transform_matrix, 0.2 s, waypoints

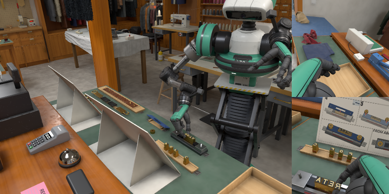R 487 -136 884, 20 43 -88, 91 -42 0, 2, tips 15 35 125, 16 59 125, 7 45 64, -10 42 56, -22 41 51. L 528 148 1226, 62 -47 -63, -58 -81 4, 96, tips 15 12 123, 21 -106 124, 4 -106 125, -13 -107 122, -28 -104 102. Camera 1339 214 1499, -76 -50 -42, -53 85 -5
right matrix: 0.364 0.909 0.203 0.487 0.799 -0.417 0.433 -0.136 0.478 0.004 -0.878 0.884; gripper: 0.002; thumb: 0.015 0.035 0.125; index: 0.016 0.059 0.125; middle: 0.007 0.045 0.064; ring: -0.010 0.042 0.056; little: -0.022 0.041 0.051
left matrix: 0.530 -0.583 0.616 0.528 -0.343 -0.812 -0.473 0.148 0.776 0.040 -0.630 1.226; gripper: 0.096; thumb: 0.015 0.012 0.123; index: 0.021 -0.106 0.124; middle: 0.004 -0.106 0.125; ring: -0.013 -0.107 0.122; little: -0.028 -0.104 0.102

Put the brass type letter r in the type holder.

right matrix: 0.364 0.909 0.203 0.488 0.799 -0.417 0.433 -0.136 0.478 0.004 -0.878 0.885; gripper: 0.000; thumb: 0.015 0.036 0.125; index: 0.016 0.058 0.125; middle: 0.007 0.045 0.063; little: -0.021 0.041 0.051
